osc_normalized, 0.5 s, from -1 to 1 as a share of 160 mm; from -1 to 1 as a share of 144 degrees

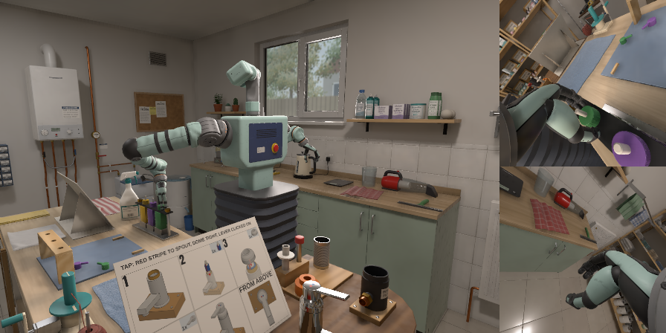R 31 -561 291, 0 0 -100, -72 -69 0, 40, tips 12 13 104, 18 66 105, 3 66 105. L 288 326 146, 0 0 -100, 95 -30 0, 45, tips 14 -11 104, 17 -69 105, 3 -69 105. Base. Camera -973 1001 571, 69 -70 -17, -71 -70 -1

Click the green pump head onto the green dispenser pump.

[0.000, 0.000, 0.000, 0.000, 0.000, 0.000, 0.00, 0.000, 0.000, 0.000, 0.000, 0.000, 0.000, 0.000, 0.000, 0.000, -0.004, 0.009, 0.133, 0.000, 0.000, 0.009, -0.09, 0.000, 0.000, 0.000, 0.000, 0.000, 0.000, -0.002, 0.007, 0.008, 0.000, 0.000, 0.000]
